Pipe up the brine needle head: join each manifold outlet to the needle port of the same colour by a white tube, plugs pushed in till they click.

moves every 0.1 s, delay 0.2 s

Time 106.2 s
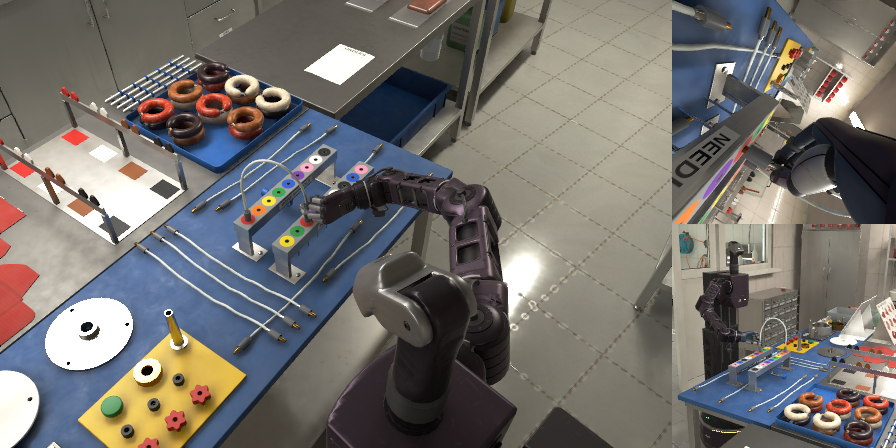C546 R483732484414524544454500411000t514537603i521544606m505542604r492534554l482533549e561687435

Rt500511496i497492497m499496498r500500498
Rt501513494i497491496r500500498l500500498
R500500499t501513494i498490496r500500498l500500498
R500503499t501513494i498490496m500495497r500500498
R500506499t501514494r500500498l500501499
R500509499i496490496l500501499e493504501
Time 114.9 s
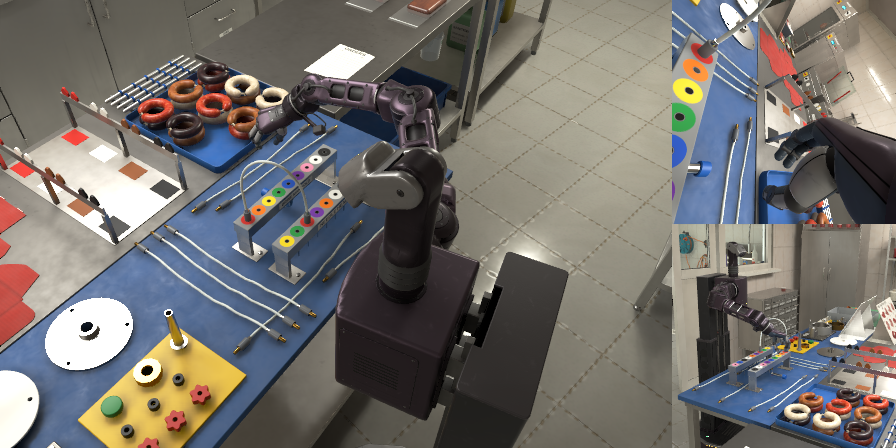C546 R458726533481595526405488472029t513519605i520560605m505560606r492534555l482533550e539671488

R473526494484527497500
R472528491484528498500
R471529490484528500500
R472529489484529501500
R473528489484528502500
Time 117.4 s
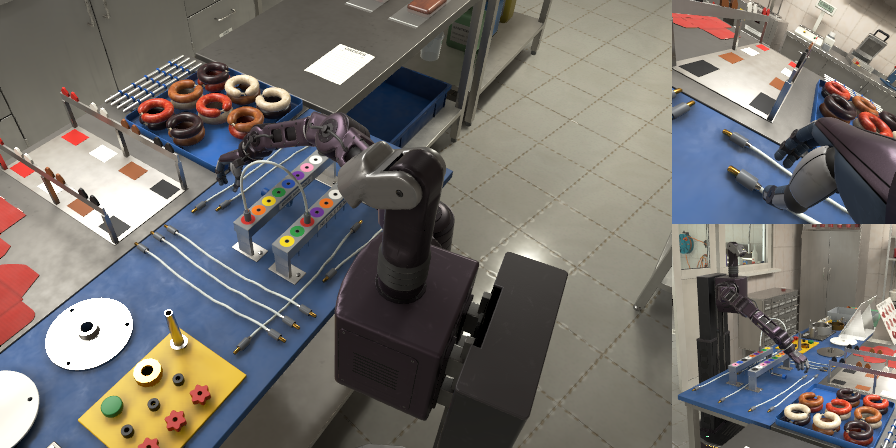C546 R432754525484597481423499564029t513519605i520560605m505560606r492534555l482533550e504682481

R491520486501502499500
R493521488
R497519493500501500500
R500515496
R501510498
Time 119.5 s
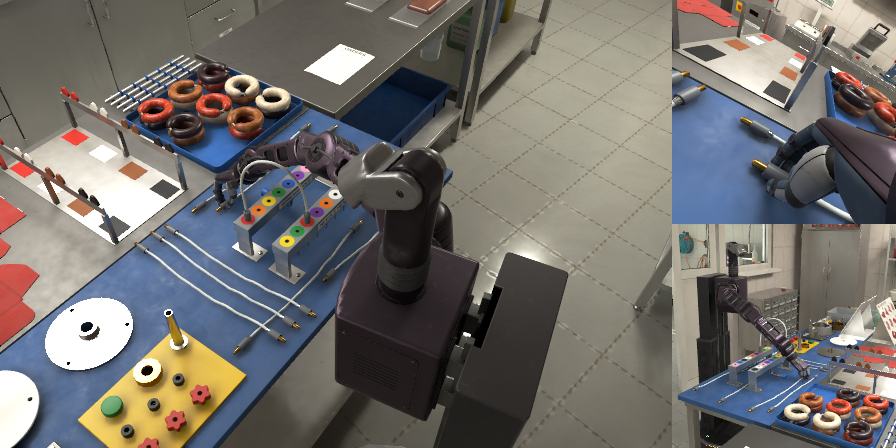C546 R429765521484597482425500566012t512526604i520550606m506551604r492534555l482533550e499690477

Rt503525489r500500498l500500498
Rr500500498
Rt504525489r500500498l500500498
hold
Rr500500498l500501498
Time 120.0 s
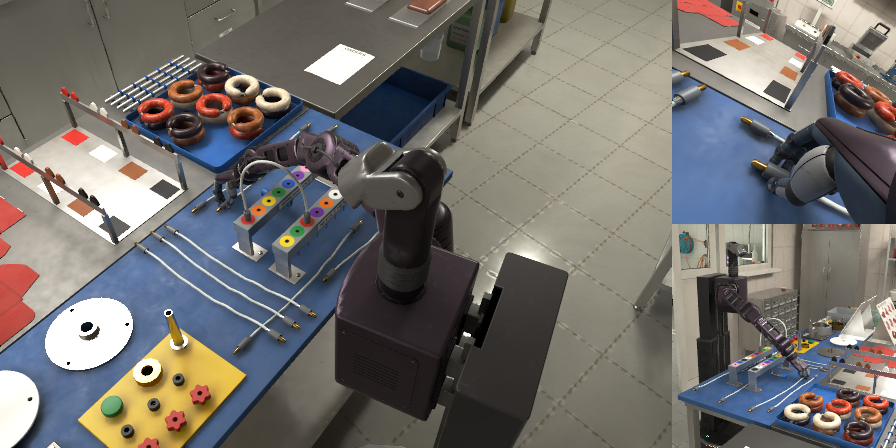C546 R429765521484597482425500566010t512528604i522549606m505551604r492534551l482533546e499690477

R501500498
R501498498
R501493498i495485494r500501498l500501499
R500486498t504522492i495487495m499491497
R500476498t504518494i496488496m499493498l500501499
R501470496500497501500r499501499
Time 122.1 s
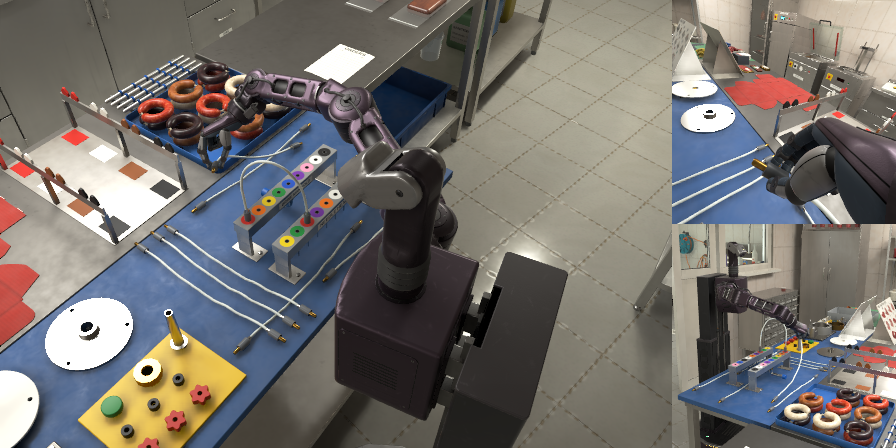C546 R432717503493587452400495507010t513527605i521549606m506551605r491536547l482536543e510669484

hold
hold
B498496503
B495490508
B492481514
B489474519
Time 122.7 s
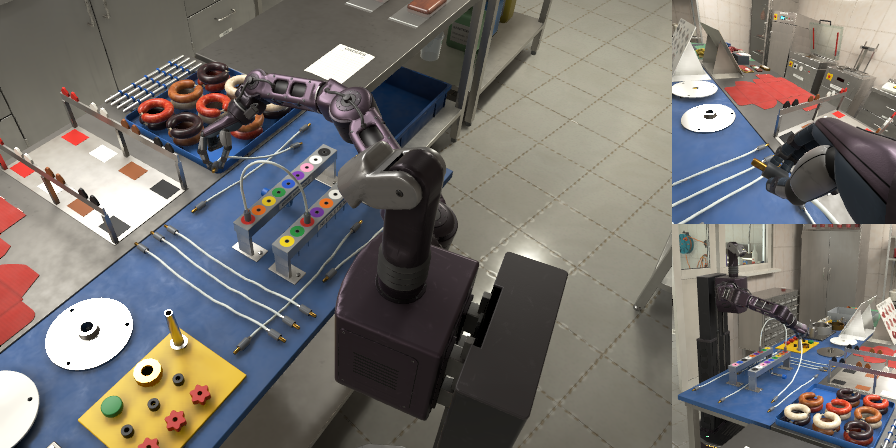C546 R432717503493587452400496507010t513527605i521549606m506551605r491536547l482536543e510669484

B486466524
B483460529
B481453534
B480449537
B478444540
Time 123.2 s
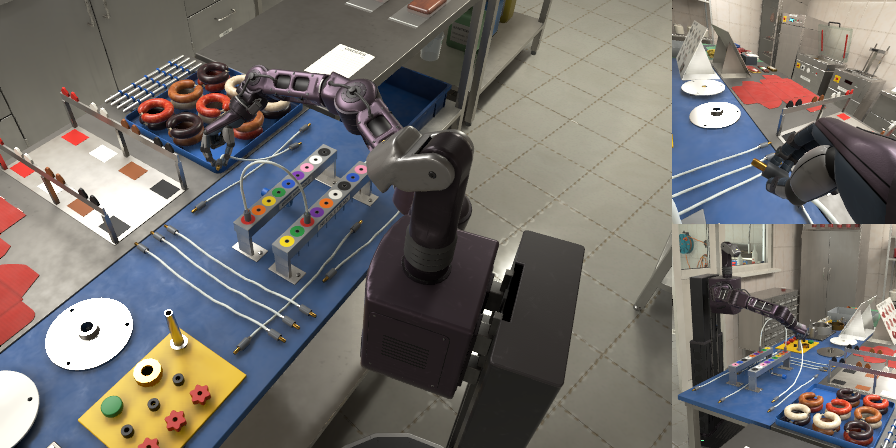C546 R434717506496587452400496499010t513527605i521549606m506551605r491536547l482536543e513669492

B476441543
B475437546
B475436547
B475436547
B475437546
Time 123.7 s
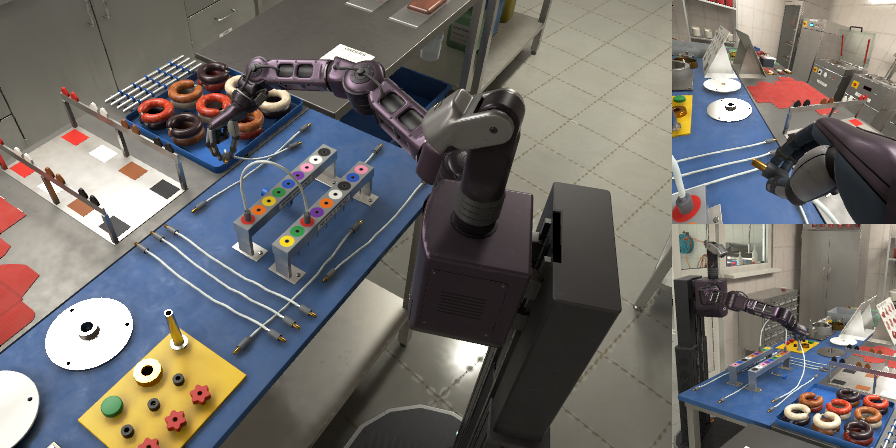C546 R437717511504587452401496485010t513527605i521549606m506551605r491536547l482536543e517669510

B475438545
B476440543
B477443541
B480449537
B482454533
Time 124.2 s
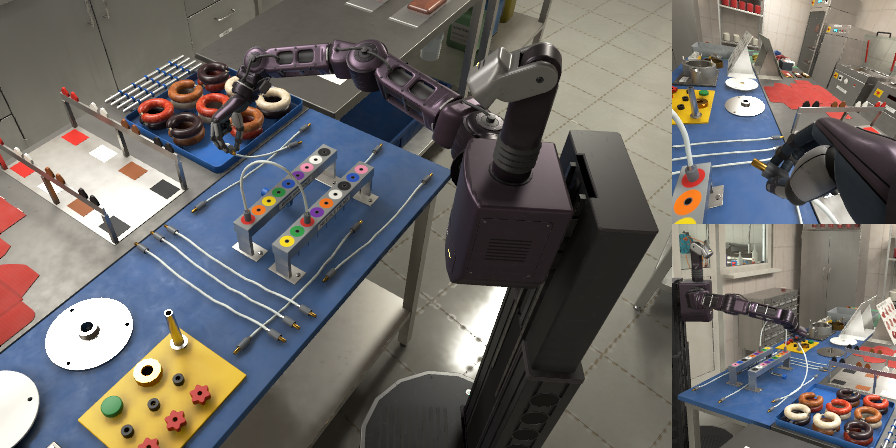C546 R439717518511587453405496469010t513527605i521549606m506551605r491536547l482536543e518669529

B484460529
B486467525
B489474520
B492481514
B495489508
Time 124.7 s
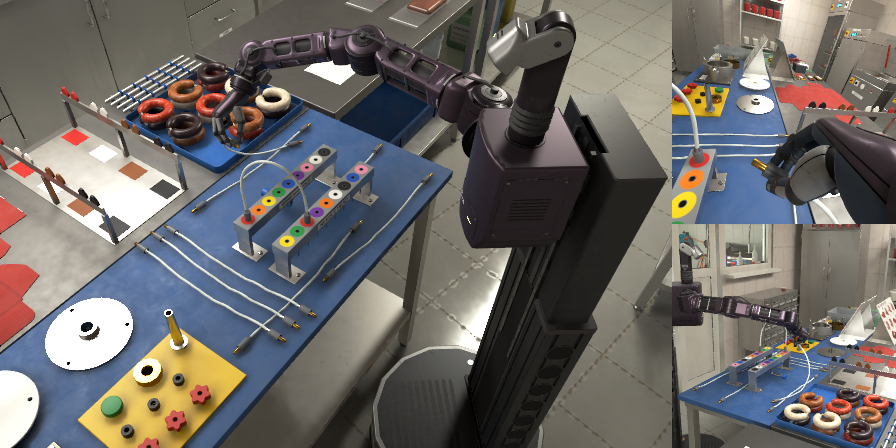C546 R440717524517587454409495458010t513527605i521549606m506551605r491536547l482536543e517669544

hold
Rt504519493i497487495
hold
hold
hold
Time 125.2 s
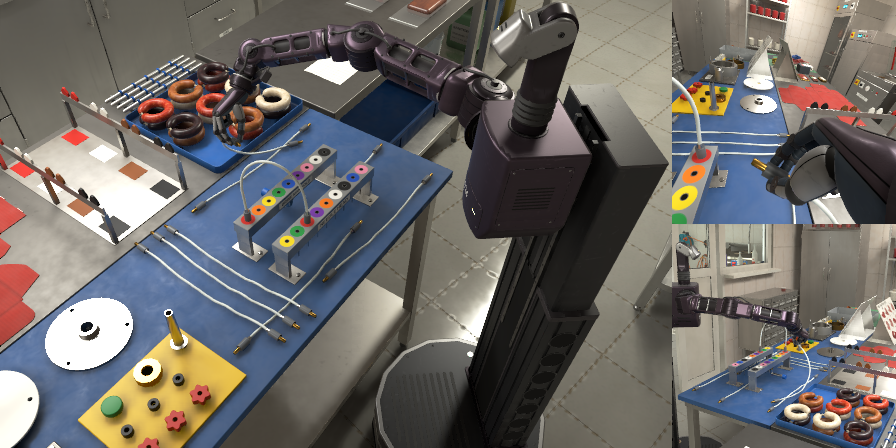C546 R440717524518587455411495455010t513527605i521549606m506551605r491536547l482536543e517669547

hold
hold
hold
R501495495502498501500
R500491491504496502500
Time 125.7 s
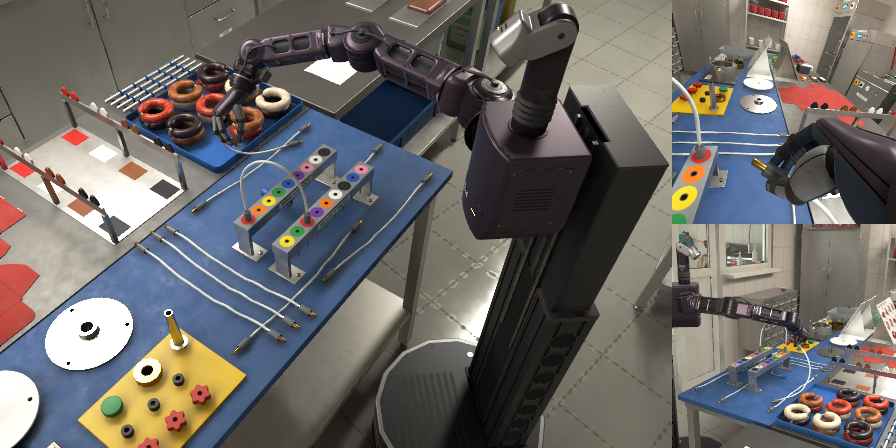C546 R440717525518587455411495456010t513527605i521549606m506551605r491536547l482536543e517669547

R499484484506493504500
R498477476509490505500
R497467466513486508500
R496459458516482511500
R495452451518479514500
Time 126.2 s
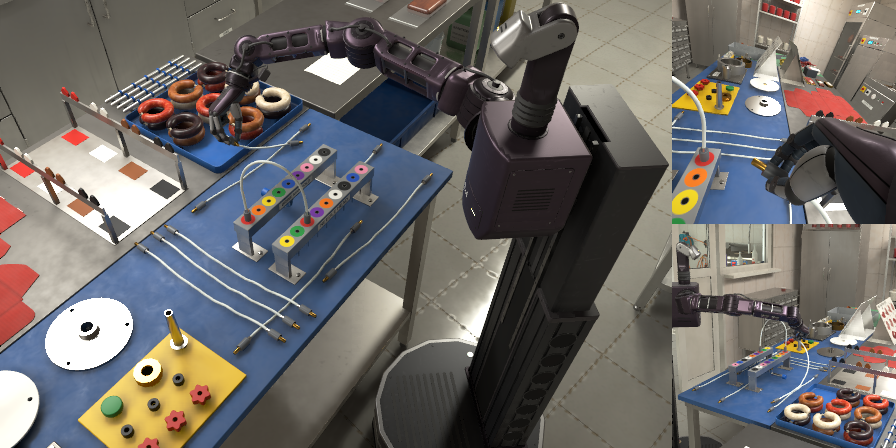C546 R439712520518591463415495448011t514527605i521549606m506551605r491536547l482536543e516665545

R495449447518477516500
R495447446517476519500
R496447446516475520500
R496448448514475521500
R496452449512476521500
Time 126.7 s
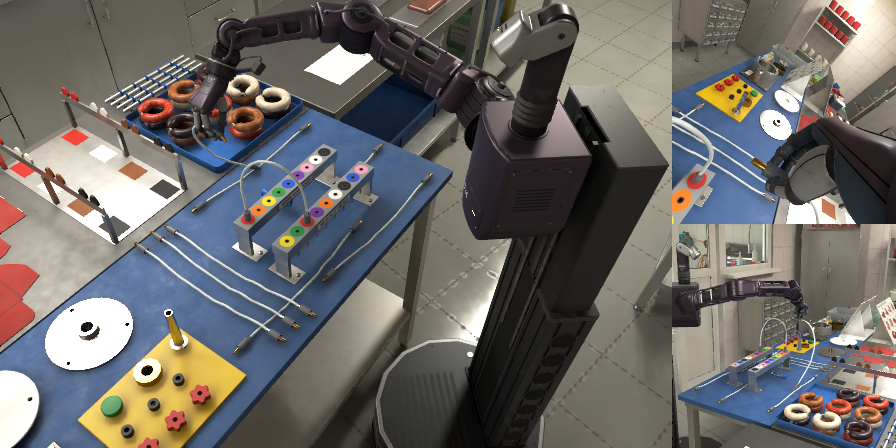C546 R436691499503600493438496422011t514527605i521549606m506551605r491536547l482536543e512650534

R495460450509476523500
R493470450508476524500
R492486452506476525500t503521492i496486495m499492496
R490501455505476525500t504524490i496485494m499490495
R489518460503478523500t504526489i496483493m499489494
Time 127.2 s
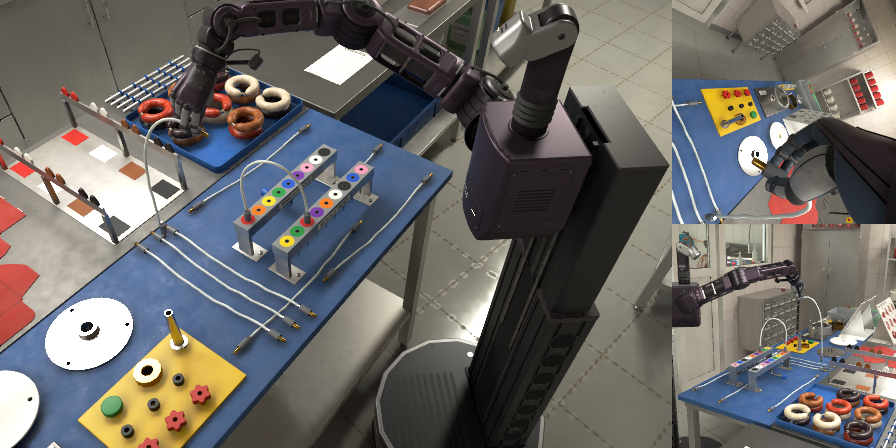C546 R432670475466594506476497403011t514527605i521549606m506551605r491536547l482536543e510640521

R489531466501481520500i497484493
R491539475500485516500m499490495
R494540482499489513500
R497539491499492509500t503523491i500486495m499493497
R500537500499494507500t502519493i500488496m500495498
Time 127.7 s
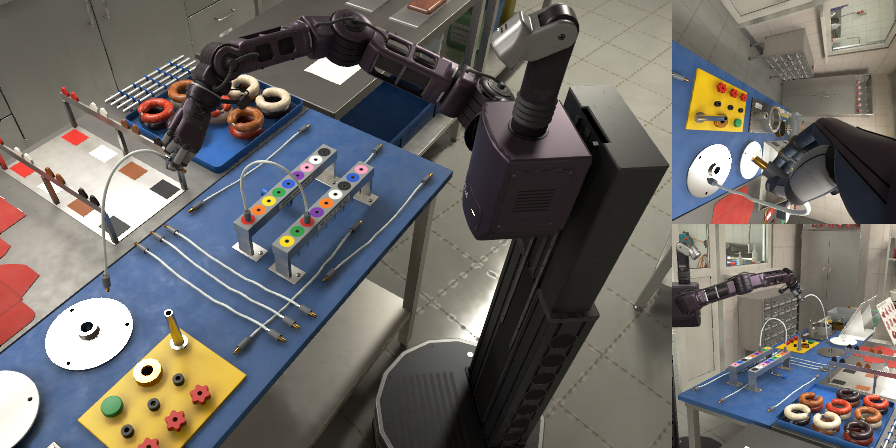C546 R425678457435576493510500401010t514527605i517550606m506550604r491536547l482536543e505649517

R502534510499494506500
R503532519498492506500t501519493i499487495
R504529528498489507500
R504526535498487508500
R505523541497485510500
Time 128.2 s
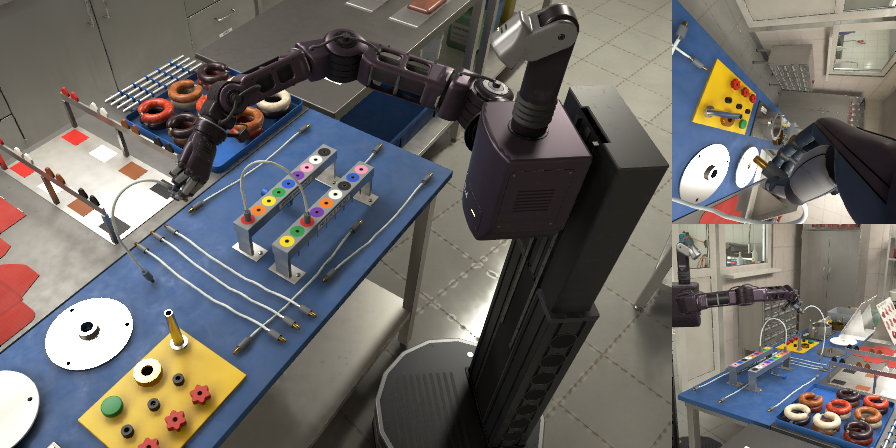C546 R424695458428567484522500402011t514527605i519550606m506550605r491536547l482536543e504662524

R506522544496484510500
R509523544495484511500
R513524543495485511500t503520493i497487495m499492496
R517526539494487512500t503522491i497486494m499491495
R521526536494488511500t503520493i497487495m499492496
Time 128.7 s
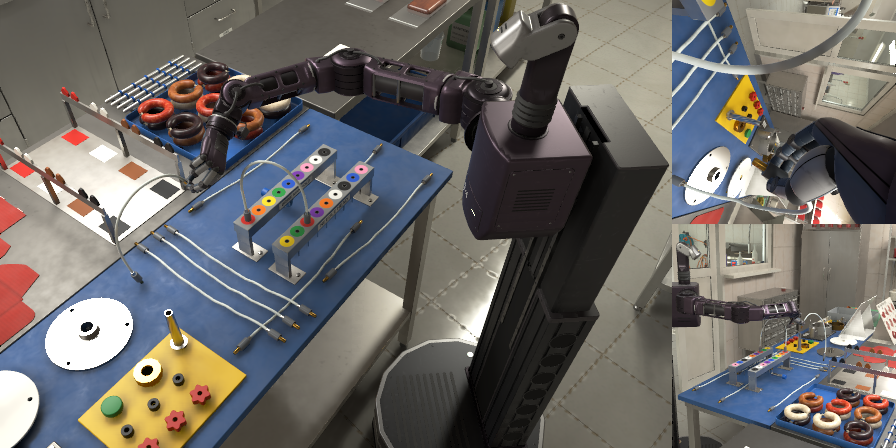C546 R426706477425554462545499411010t513527605i521549606m506551605r491536547l482536543e509679536

R525528532493490511500t503519493m499493497
R527526528493492511500t503520493
R529524521493494509500t503519493
R529520515494495508500i498488495
R529516507496496506500
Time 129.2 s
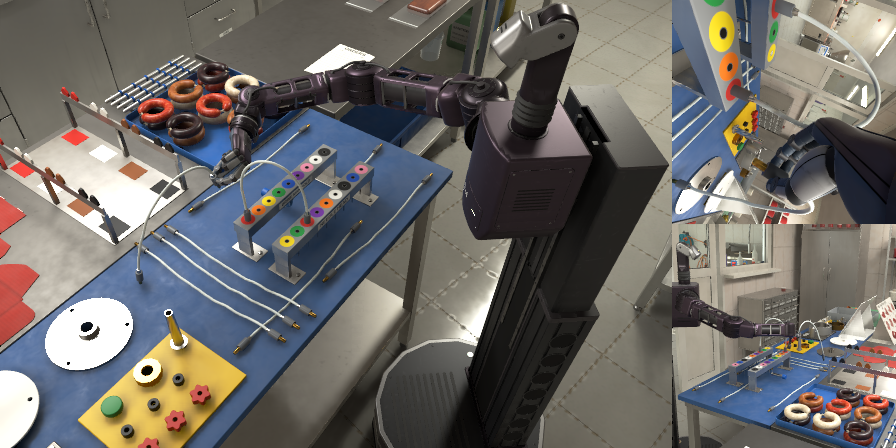C546 R436719493425535443560500420010t513527605i520549606m506551605r491536547l482536543e518692545

R529512501497497504500e521505517
R527507494
R524504490499499501500
R520501488
R515500490
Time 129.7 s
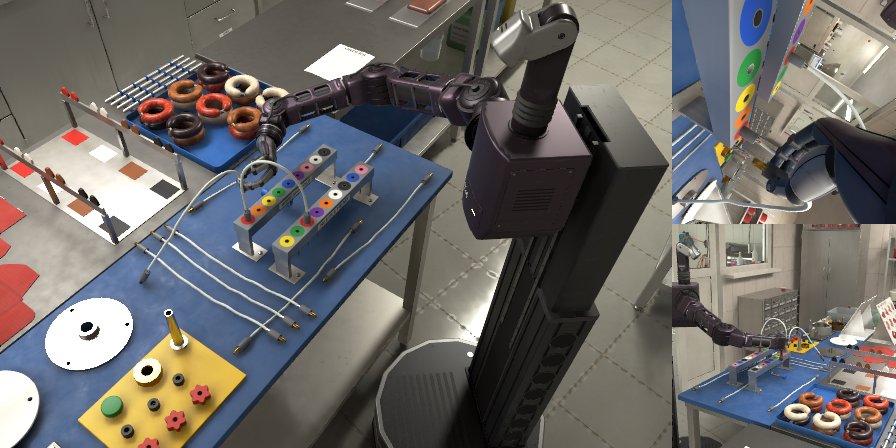C546 R449726497426524437565500424010t513527605i521549606m506551605r491536547l482536543e529697554

R511500493
R507500495
hold
hold
hold
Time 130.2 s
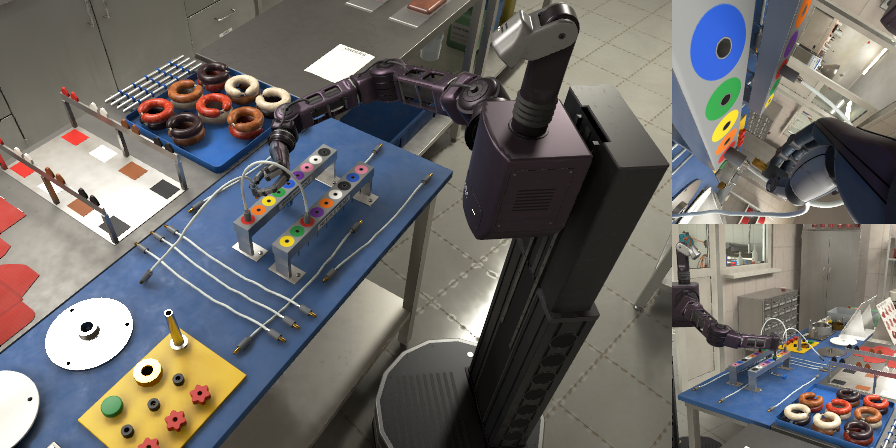C546 R456727493426524437565500424010t513527605i521549606m506551605r491536547l482536543e533697557

R501499499
R501500499
R501504499499500501500
R501510500497500501500
R501517500495500501500
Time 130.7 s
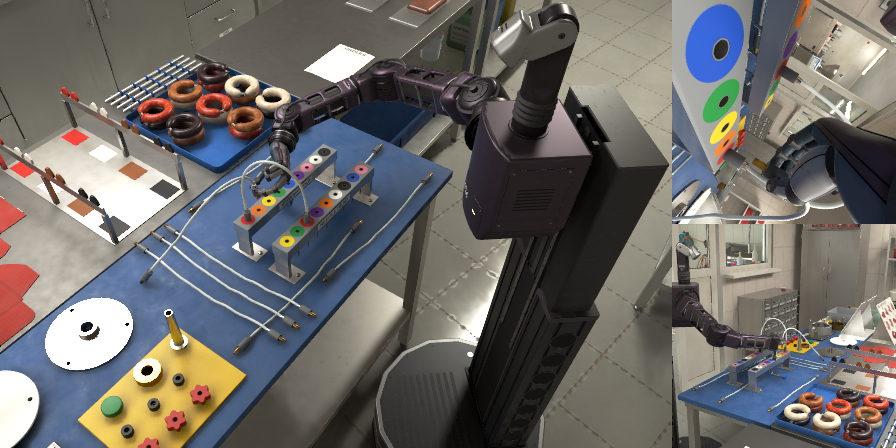C546 R456727493426524437565500424010t513527605i521549606m506551605r491536547l482536543e533697557

R501520499495500501500t504519493i497487495
R501518499
R500513499499501501500
R501508499
R501505499
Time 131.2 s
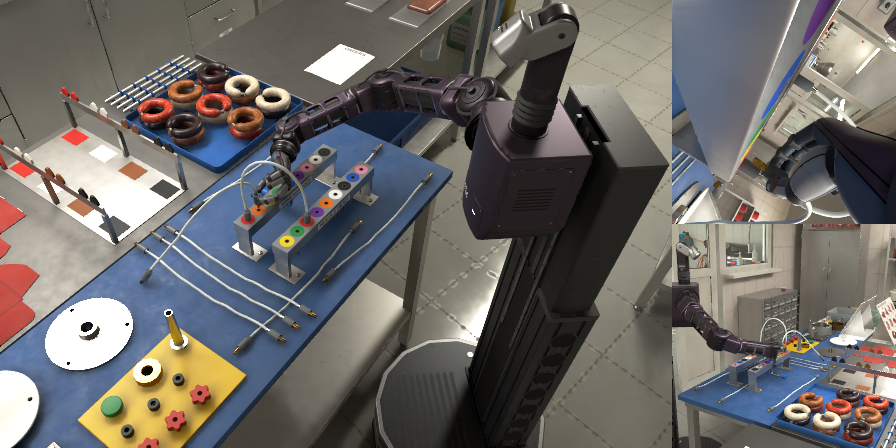C546 R456734493426519435565496424011t513527605i520549606m506551605r491536547l482536543e533703555

hold
hold
hold
hold
hold
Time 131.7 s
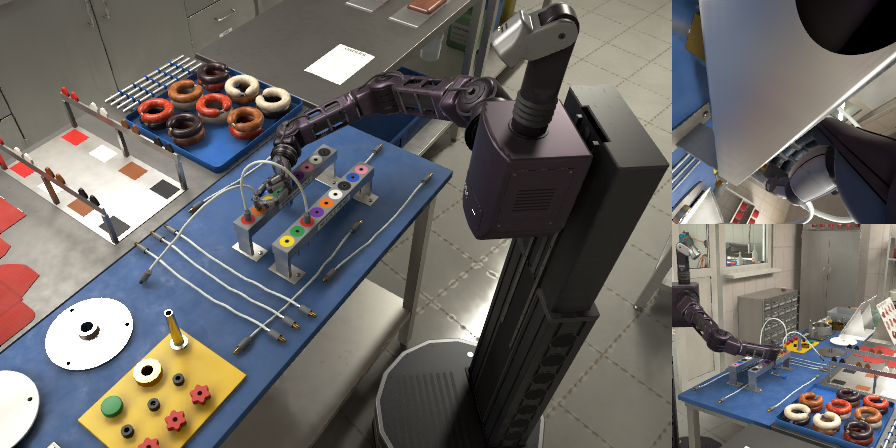C546 R456736493426519436565497424011t513527605i520549606m506551605r491536547l482536543e533704554

R500500499
hold
hold
hold
hold
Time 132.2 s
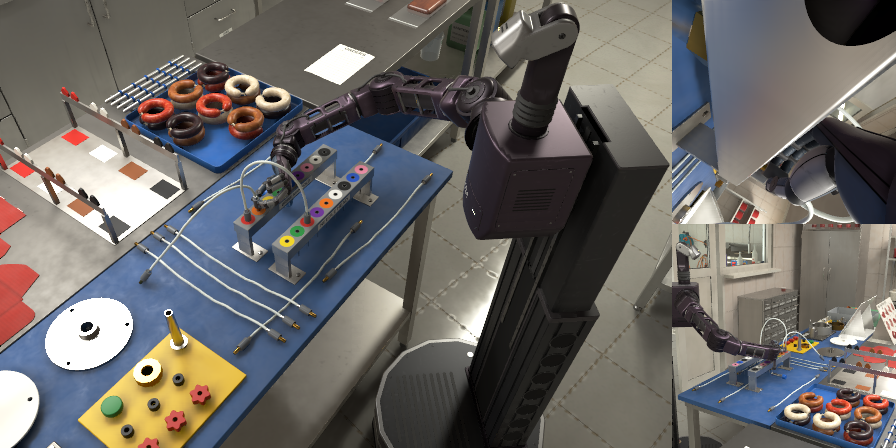C546 R456736493426519436565497424011t513527605i520550606m506551605r491536547l482536543e533704554

R501503499t503522491i497486494m499492496
R500505499t504526489i497483493m499490495
R500507500t504527488m499489495
R499509500t506530486i495481492m499488494
R499511501t507533483i493480490m498486493
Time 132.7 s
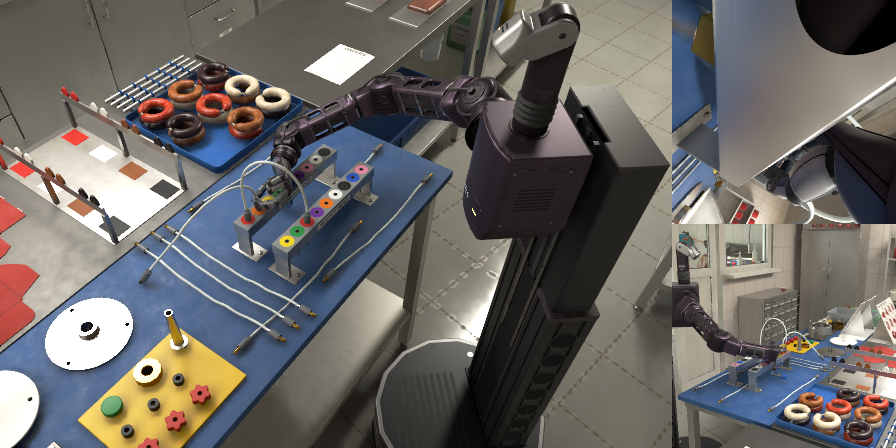C546 R456737493426518436565497424010t512527605i522549606m506551605r491536547l482536543e533704553

R498512502t509536479i491478488m498484491
Ri492479489
Rt511536480
Rt511535480
hold
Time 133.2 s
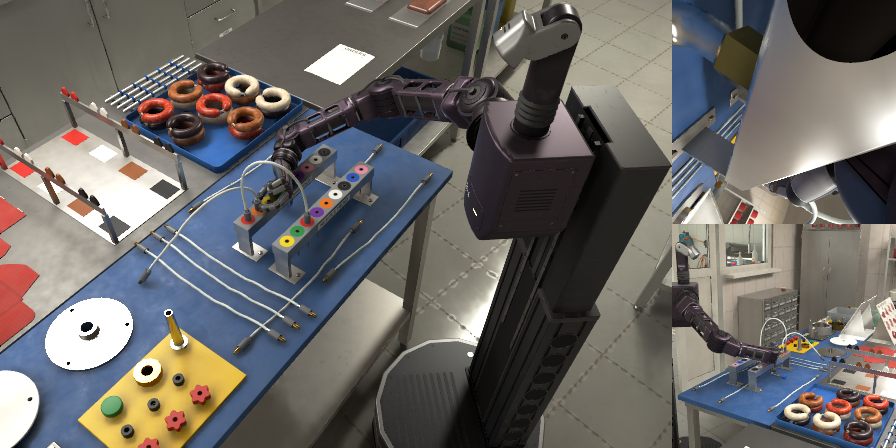C546 R456739493426518435565496424009t510528604i520549606m508550604r491536547l482536543e532706552

hold
hold
R498504500t509528487i496483492m497488494
R499503500t503510497i499494498m498496498
R499501499t500499500i501501500m500501500
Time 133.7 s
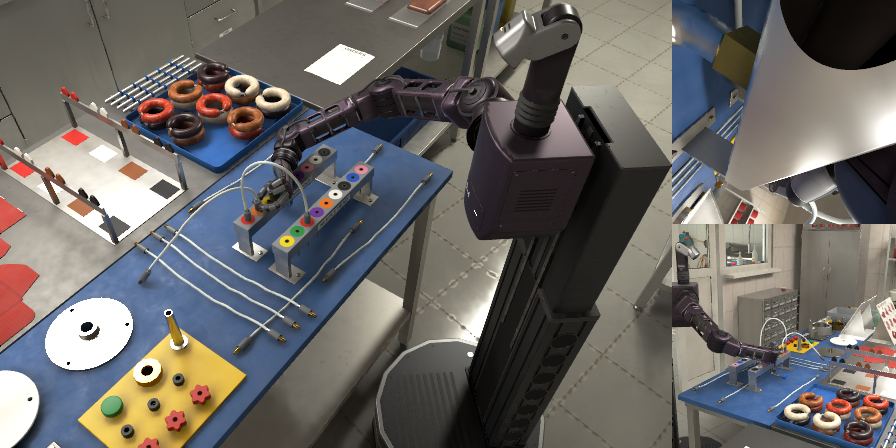C546 R456739493426518436565496424009t510528604i520549606m508550604r491536547l482536543e532706552

R500499498t501497500i503503500m501503500
Rt501496500i501504500m502505500
R500499499t502495500i501506500m500507501r500498502l500498502
Rt502497500m499503501r500499502l500499502
R501498499t502500500i500502500m497500501r500498506l500498504
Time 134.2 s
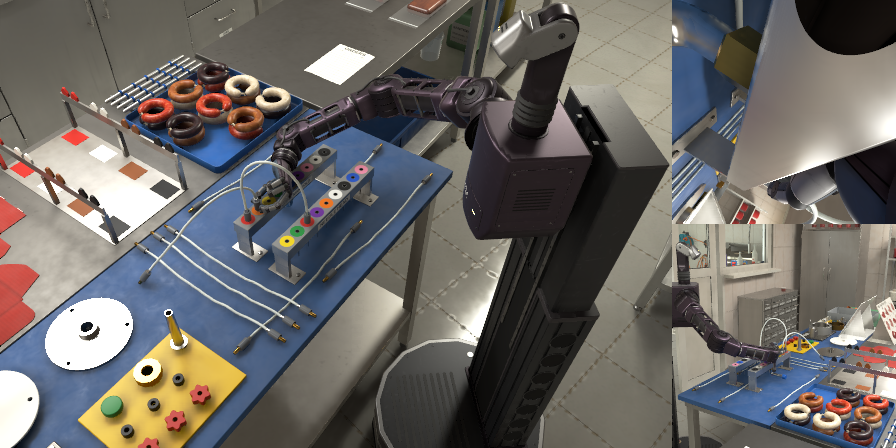C546 R456739493426519436565497424018t510524604i520553606m509554604r491536547l482535543e533706553

R500497499
R500493498502500500500r500500503l500500502
R498487498504499499500i500499499r500500502l501500501
R498482497505499498500r500500502l501500501
R497482496504500499500l500500501
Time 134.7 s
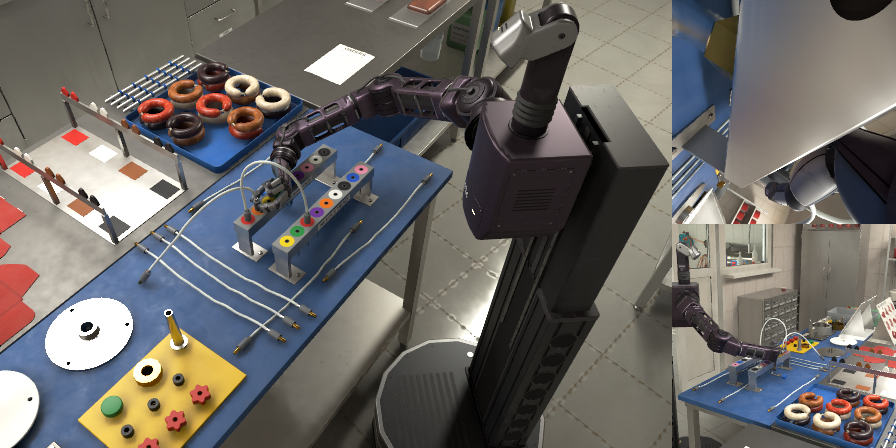C546 R456738493426520436565498424021t512523604i520556606m506556605r492534553l481533547e533705553

R497487496l500500501
R498494497501500500500r500500501l500500501
hold
Rl501500501
Rt500505500i500496500m500495500
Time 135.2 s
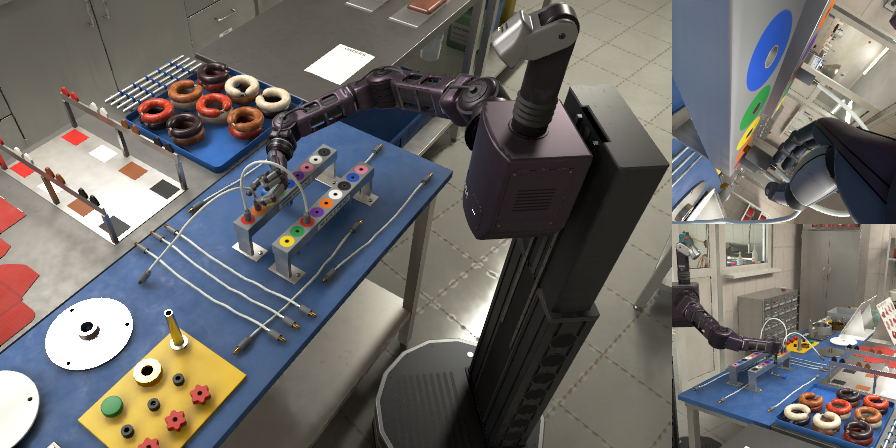C546 R454732492426524437565500424020t512523604i520555605m506556605r492534555l482533549e531700554

hold
R501499499t500505500i500496500m500494500
Rt500504500i500496500m500494500
Rt500504500i500496500m500494500
Rt500504500i500496500m500494499
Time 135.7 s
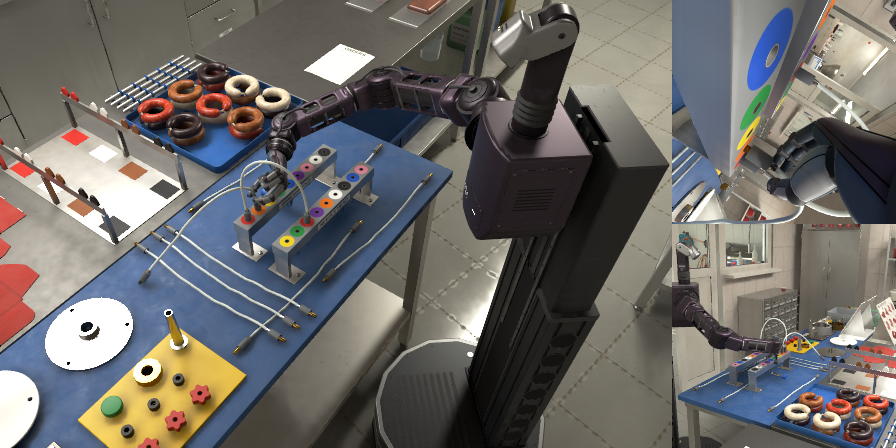C546 R454732492426524437565500424010t512528604i520551605m506550606r492534556l482533550e531700554

Rt500504500i500496500m499495499
Rt500505500i500496500m499494500
Rt500505500i500499500
Ri499500500m500494499
Rt501509497i499495499m500495497r500500499
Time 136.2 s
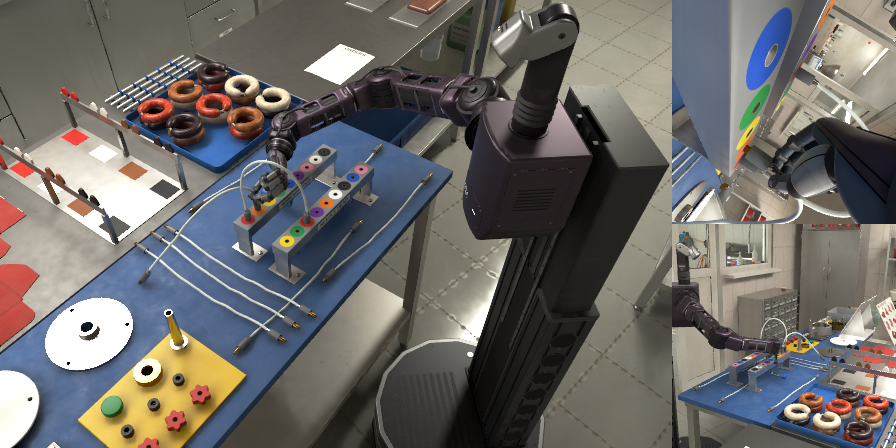C546 R454732492426524437565500424002t512531605i521547606m505544607r492534556l482533550e531700554

Rt501513496i498492498m499493496r500500497l500500498
Rm499493496
Rl500500498
Rr500500498l500500498
Rt501512496r500500498
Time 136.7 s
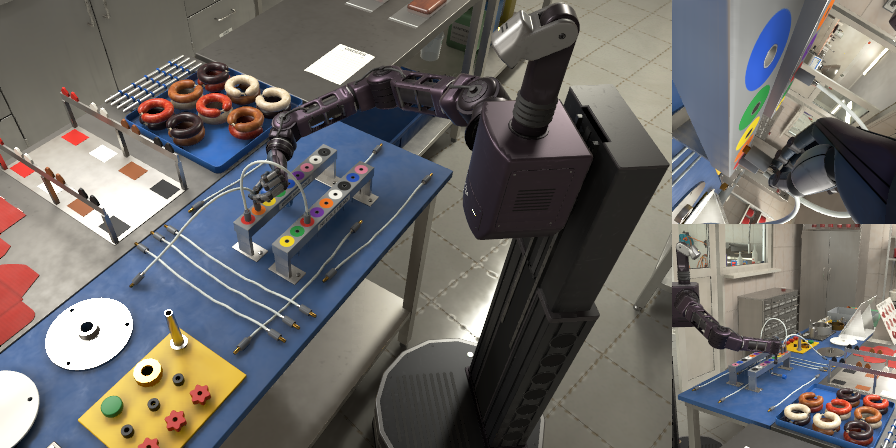C546 R454732492426524437565500424000t512532605i520546606m505543606r492534553l482533548e531700554

Rt501513496r500500498l501501498
Rr500500498
Rm499493496r500500498l500501498
R501501499t502514495i499492497m499492496r500500498
R501504500r500501498l500500498
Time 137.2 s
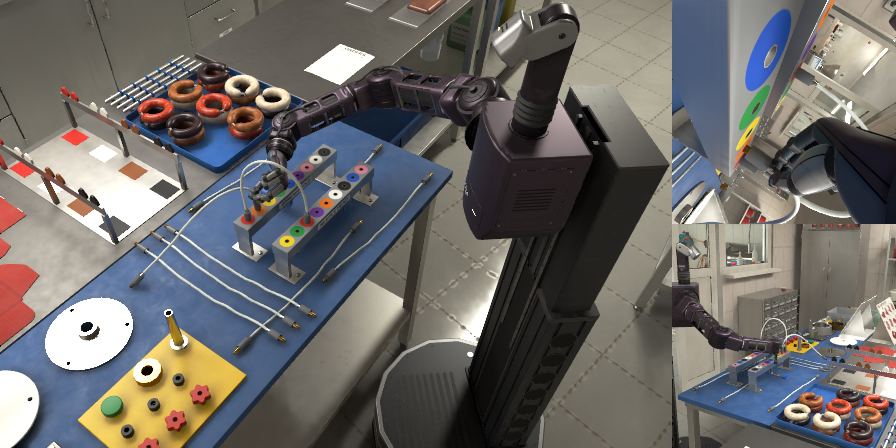C546 R454732492426524437565500424000t512533605i520546606m505543606r492534550l483534545e531700554

R501507500i498492497l500501498
R501510501t502516494m499491496r500501499
R501513502t502518493i497491497m499491495r500501499
R500515502501500499500t503520492i498490496m499490494
R499517502t504521492i498489496
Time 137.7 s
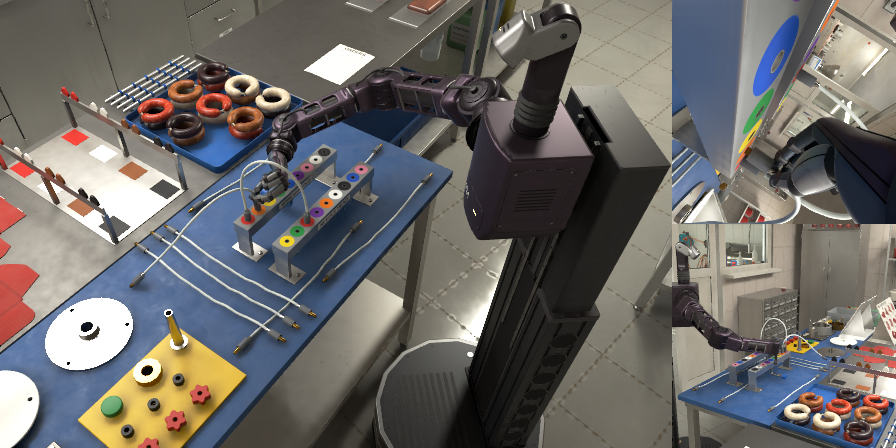C546 R455733492426523437565500424000t511533605i520546606m505542606r492535548l482535543e531701554

R499518502r499501499
R499518502t505519492m499490495
hold
R498515501i499489495
hold
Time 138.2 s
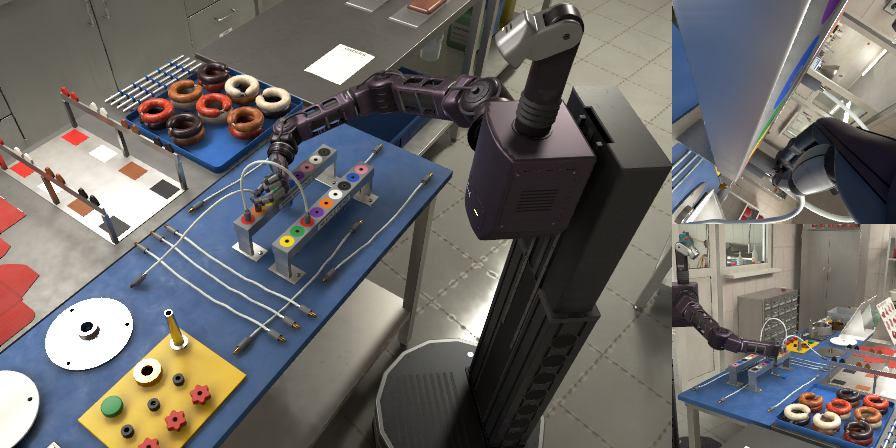C546 R455735492426522436565500424000t509535604i519546606m506542606r491536547l482536542e531703553

hold
Rt506520492
R499514502
Rt506518493i499490496m498492495l500499501
R499512502t505506497i500499498m499500497r500500501l501498502
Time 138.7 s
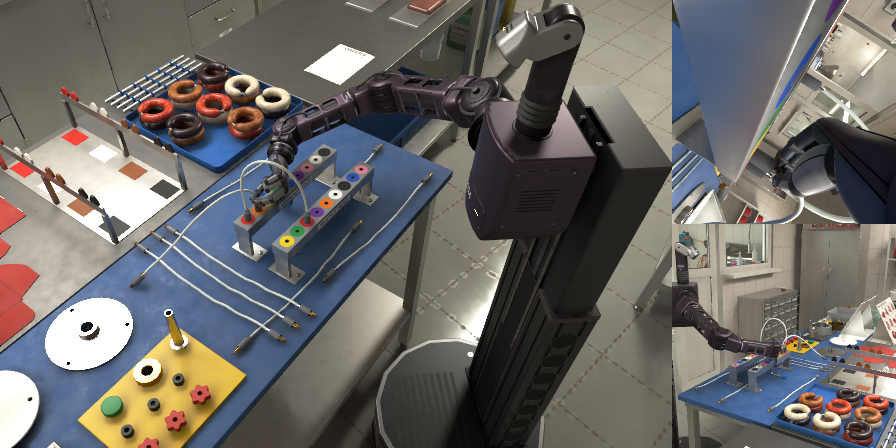C546 R455735492426522436565500424000t509534604i519546606m507542606r491536547l482536542e531703553

R500509502t504491500i501509500m499512499r500498506l501498506
R500505501t504485500i501513500m500518500r501497506l501498506
R502499501t503484501i501514501m499516501r500499506
R502489499i500508499l500500502
R504488497t500496500i500502500m499502500r500500502l500500501
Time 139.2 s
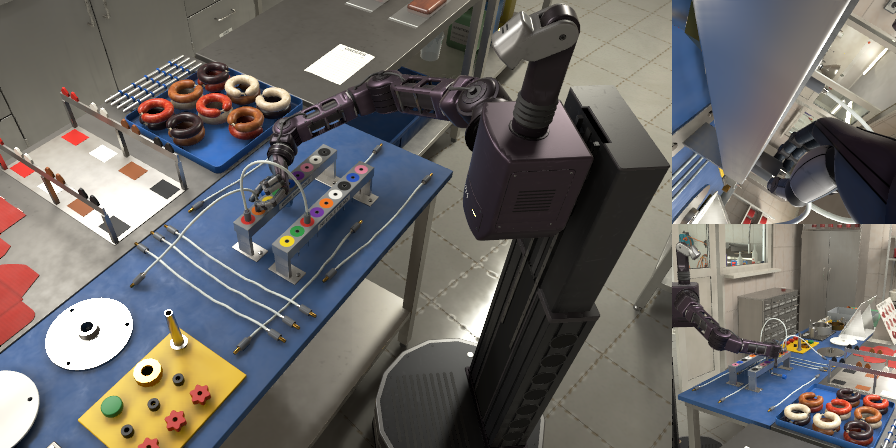C546 R454736493426524437565500424018t513525604i520556606m506555605r492533553l482533548e531703553

R503491497t499500500l500500501
Rr500500501
R500498500
R502498501
R505496502
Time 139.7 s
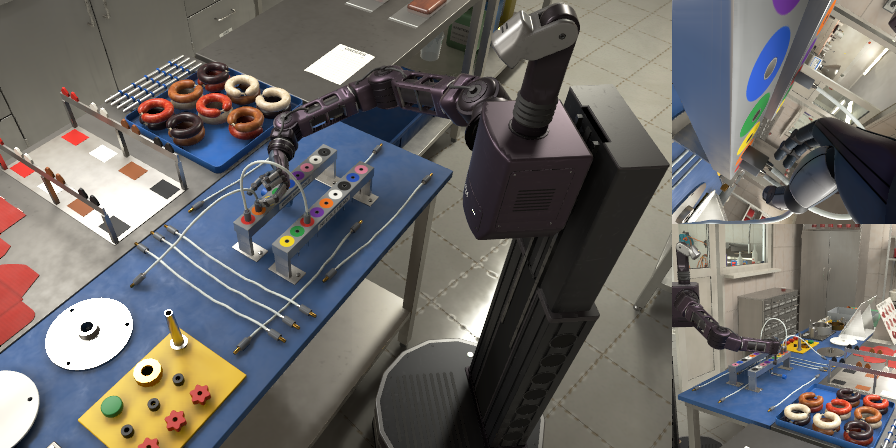C546 R455732493426524437565500424029t512519605i520560606m505560605r492534555l482533550e532701555

R509493505
R512490509500502500500
R512485513500505500500
R510479514500510499500
R506473515499517499500
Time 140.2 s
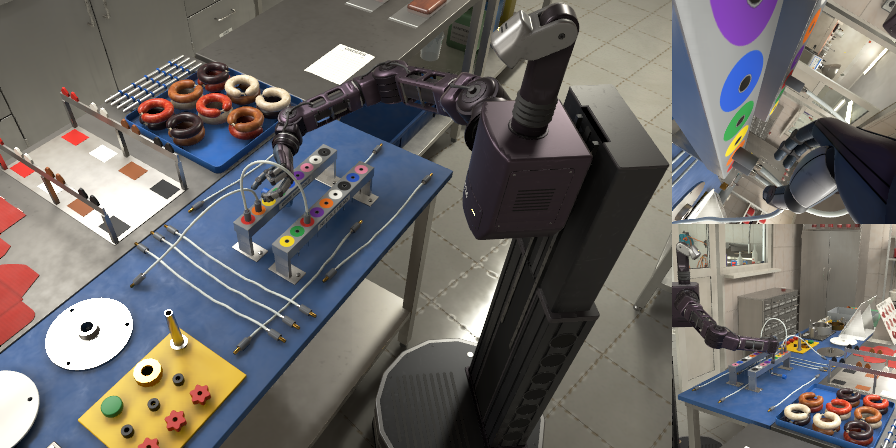C546 R458730496425524438564500423028t512519605i520560606m505559605r492534556l482533550e535699558

R501468514499525498500
R497464514498530498500
R493462514498533498500
R492466512498531499500
R493473509499524499500
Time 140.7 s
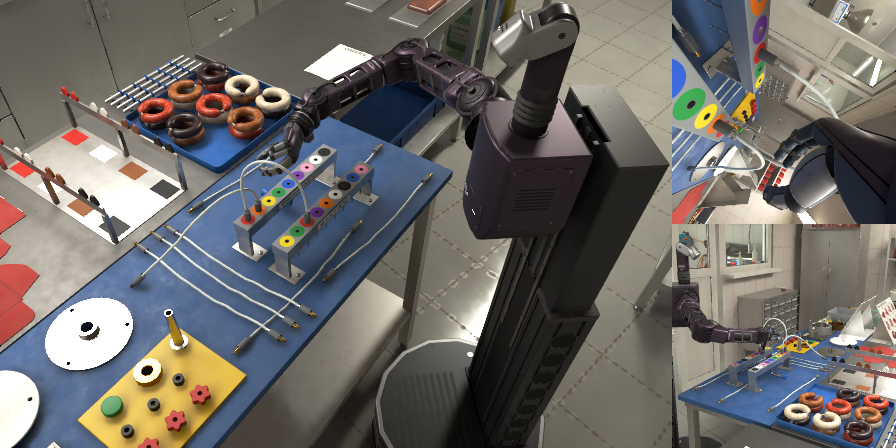C546 R458716504409526468533497406028t512519605i520560606m505559605r492534556l482533550e547689567

R494479506499518500500
R495481505498515500500
R495481505498515500500
R493476507498521500500e496483500
R491468510498529499500
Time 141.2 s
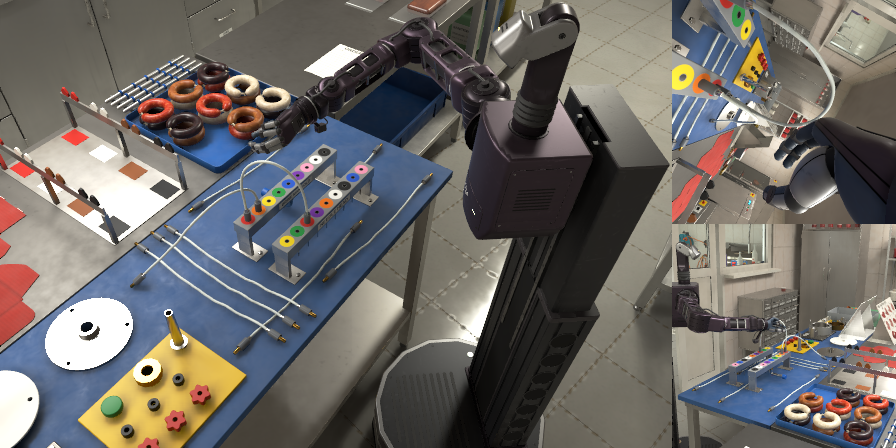C546 R455704510404527501497494400028t512519605i520560606m505559605r492534556l482533550e550678570

R489464513498534499500
R489463514498534499500
R489466513498531500500
R490469511498528500500e474483486
R493476507499521501500e479483487
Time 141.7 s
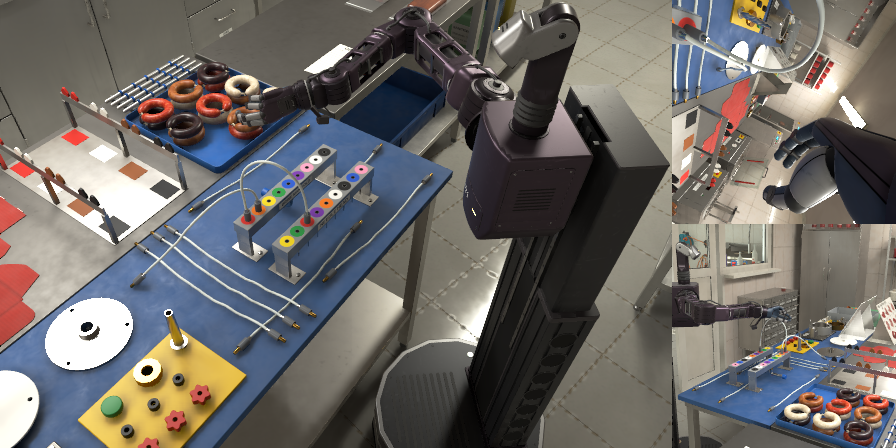C546 R451689517415528544452491413028t512519605i520560606m505559605r492534556l482533550e544670568

R495483504499515501500e485489491
R498491502499508501500e492494494
Re497499498
hold
hold
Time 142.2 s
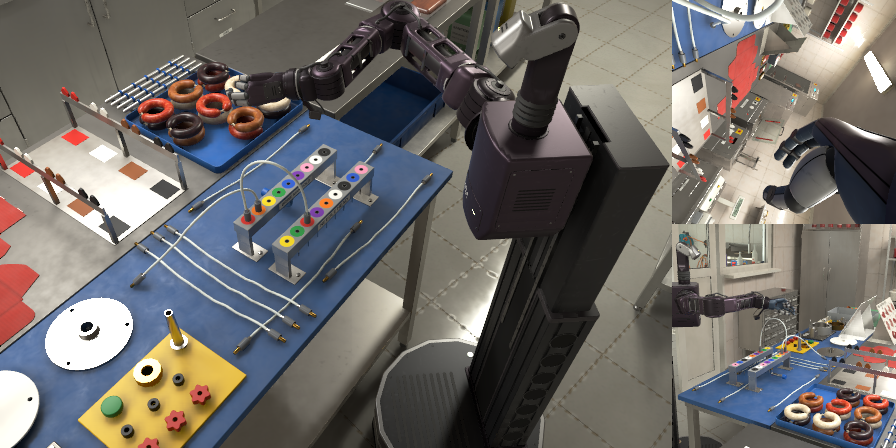C546 R448681521430529565430489429028t512519605i520560606m505559605r492534556l482533550e536664562

hold
B500501500
B502504498
B504509496
B507515493
B510522490
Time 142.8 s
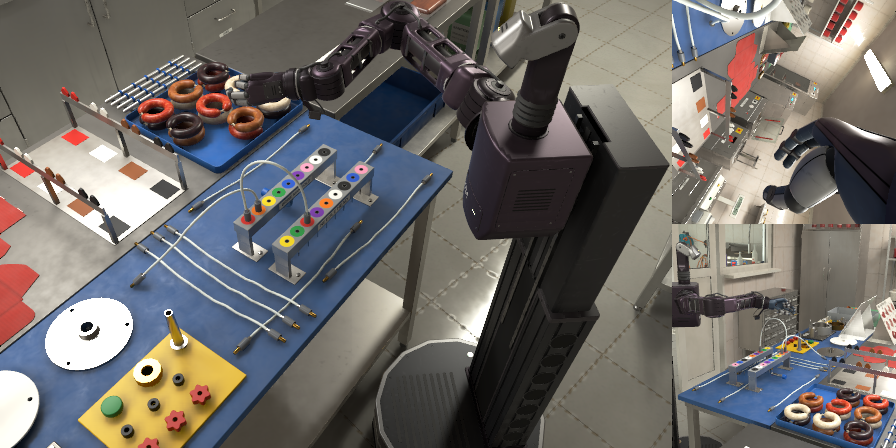C546 R448681521430529565430488429028t512519605i520560606m505559605r492534556l482533550e535664562

R500499497 B514528487
B516533485
B518538483
B520543480
B523548478
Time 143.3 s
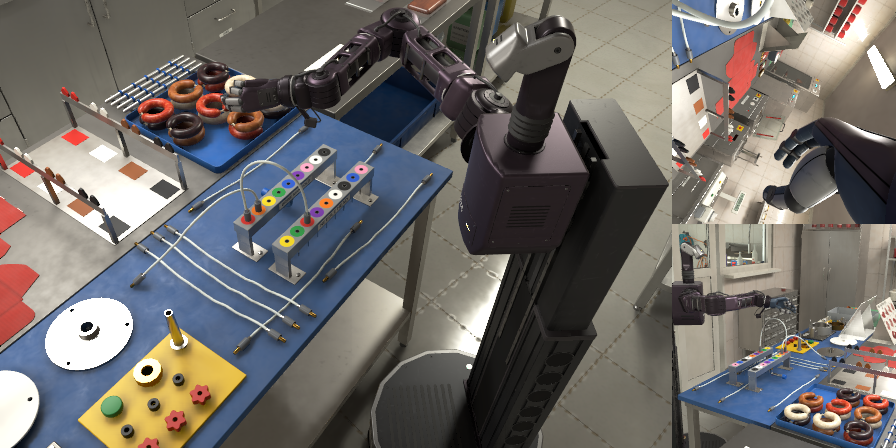C546 R446680514432529567428488432028t512519605i520560606m505559605r492534556l482533550e534664552

B525552476
B527556474
B529559472
B531562471
B532565470
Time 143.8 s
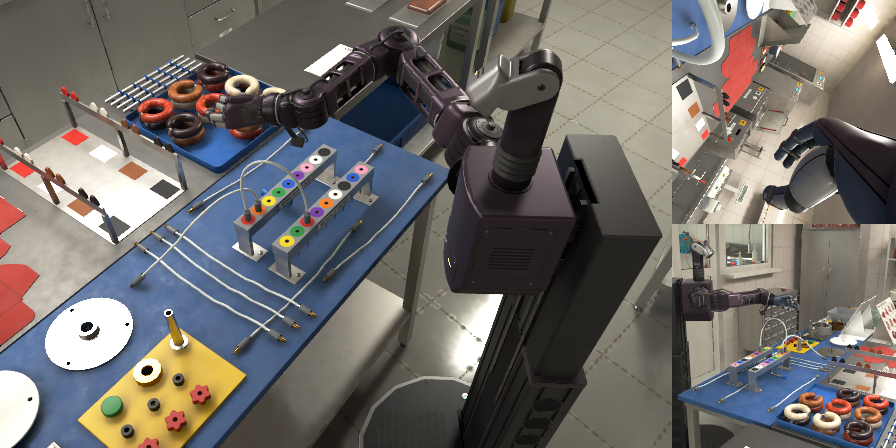C546 R441680500438529573422488438028t512519605i520560606m505559605r492534556l482533550e532664531

B533566470
B533568469
B534569468
B534570468
B534569468
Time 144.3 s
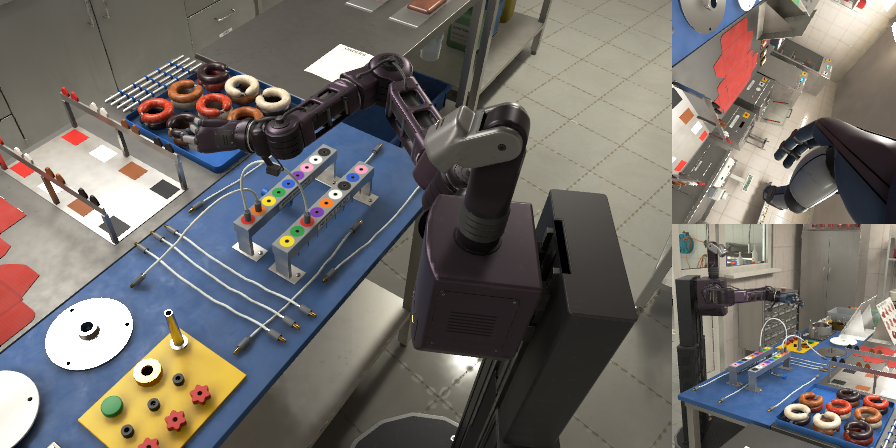C546 R431680483446529579416488447028t512519605i520560606m505559605r492534556l482533550e525664503

B534569468
B534568468
B532565470
B532564470
B530561472
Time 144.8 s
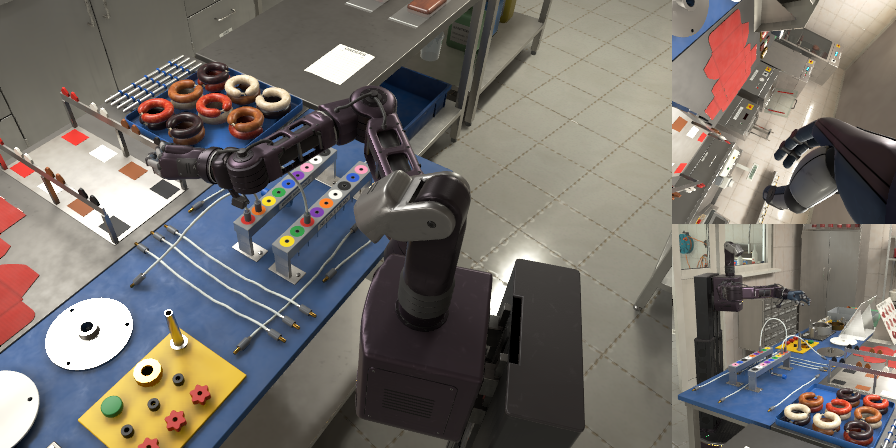C546 R420680465455529585411489457028t512519605i520560606m505559605r492534556l482533550e516664475

B528558474
B526554475
B524550477
B522545479
B519540482
